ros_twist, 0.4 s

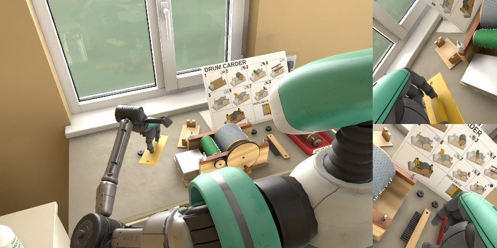R 474 -239 1019, -1 -1 -100, 100 -5 -1, 17, tips 15 25 124, 15 69 125, 6 43 74, -10 40 66, -22 39 60. L 544 232 1017, 0 1 -100, -85 53 1, 24, tips 15 -20 124, 15 -73 125, 7 -45 63, -10 -43 56, -22 -42 51. Base. Camera -215 331 1655, 77 -22 -59, -31 -95 -5

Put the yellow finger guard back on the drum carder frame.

right_twist: {linear: {x: 0.000, y: 0.000, z: 0.000}, angular: {x: 0.00, y: 0.00, z: 0.00}}
right_gripper: {position: 0.017}
right_thumb: {thumb_x: 0.000, thumb_y: 0.000, thumb_z: 0.000}
right_index: {index_x: 0.000, index_y: 0.000, index_z: 0.000}
right_middle: {middle_x: 0.000, middle_y: 0.000, middle_z: 0.000}
right_ring: {ring_x: 0.000, ring_y: 0.000, ring_z: 0.000}
right_little: {little_x: 0.000, little_y: 0.000, little_z: 0.000}
left_twist: {linear: {x: -0.008, y: -0.150, z: 0.005}, angular: {x: 0.00, y: 0.00, z: 0.65}}
left_gripper: {position: 0.009}
left_thumb: {thumb_x: 0.000, thumb_y: 0.000, thumb_z: 0.000}
left_index: {index_x: 0.000, index_y: 0.000, index_z: 0.000}
left_middle: {middle_x: 0.000, middle_y: 0.000, middle_z: 0.000}
left_ring: {ring_x: 0.000, ring_y: 0.000, ring_z: 0.000}
left_little: {little_x: 0.000, little_y: 0.000, little_z: 0.000}
cmd_vel: {linear: {x: 0.000, y: 0.000}, angular: {z: 0.000}}
